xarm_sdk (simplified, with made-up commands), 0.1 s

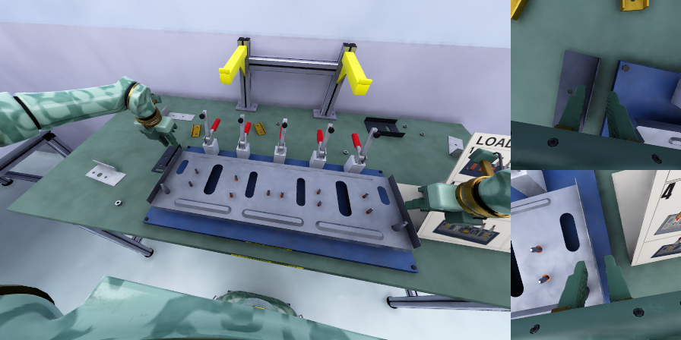R 420 -353 122, 34 -1 -94, 0 -100 1, 24. L 572 410 67, 17 -1 -99, -2 -100 1, 28. Base. Head 10 52. Camera 163 13 511, 61 11 -79, 17 -98 0
right.set_servo_cartesian([419.9, -352.9, 121.8, 179.5, -20.0, -0.1])
right.set_gripper_position(184)
left.set_servo_cartesian([572.4, 409.8, 67.5, 179.5, -9.5, -0.9])
left.set_gripper_position(215)
base.move(0.0, 0.0, 0.0)
head.move(10.0, 52.0)

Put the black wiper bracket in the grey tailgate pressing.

right.set_servo_cartesian([419.6, -353.0, 122.0, 179.6, -20.0, -0.1])
left.set_servo_cartesian([575.5, 411.8, 64.1, 179.8, -9.6, -1.0])
base.move(0.1, 0.0, 0.0)
